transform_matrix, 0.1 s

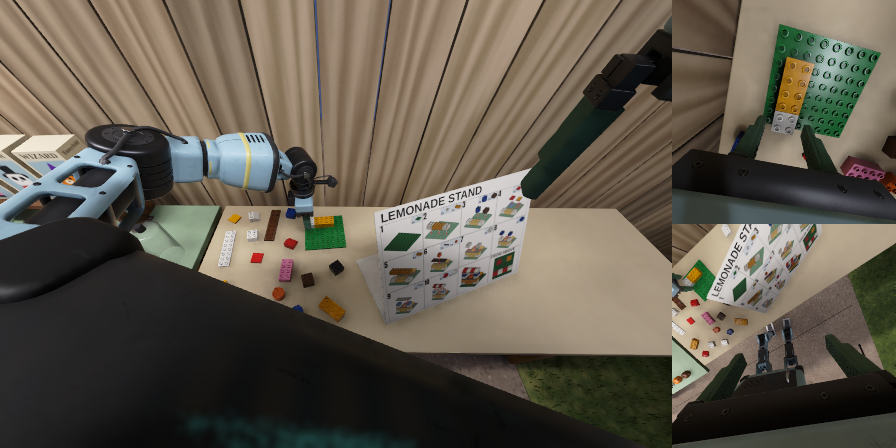R 338 -142 1252, 0 0 -100, 0 -100 0, 110. L 545 269 819, 0 0 -100, -90 -43 0, 50. Base. Head 20 52. Camera 146 26 1376, 58 21 -79, 34 -94 0
right matrix: 1.000 -0.001 -0.002 0.338 -0.001 -1.000 0.000 -0.142 -0.002 0.000 -1.000 1.252; gripper: 0.110
left matrix: 0.426 -0.905 -0.004 0.545 -0.905 -0.426 0.002 0.269 -0.003 0.003 -1.000 0.819; gripper: 0.050
base: 0.000 0.000 0.000
head: 0.351 0.907

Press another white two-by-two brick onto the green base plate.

right matrix: 1.000 -0.001 -0.002 0.337 -0.001 -1.000 0.000 -0.142 -0.002 0.000 -1.000 1.252
left matrix: 0.437 -0.899 -0.005 0.527 -0.899 -0.437 0.002 0.295 -0.004 0.004 -1.000 0.832
